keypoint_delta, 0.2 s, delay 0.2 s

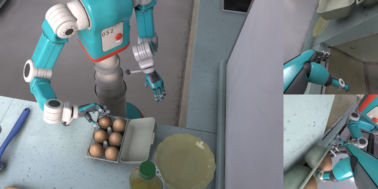R -116 780 430, 80 41 -43, 47 1 88, 39, tips 11 4 82, 15 53 83, 3 52 83, -7 27 39, -14 27 35. L 51 801 556, 0 100 1, -56 0 83, 63, tips 10 8 81, 14 -69 82, 3 -70 83, -8 -70 80, -19 -69 68. Camera 1626, 1 83 56, 100 -2 0

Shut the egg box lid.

R498492501497500497502500505t500501500i500504500m500503499r500500501l500500501
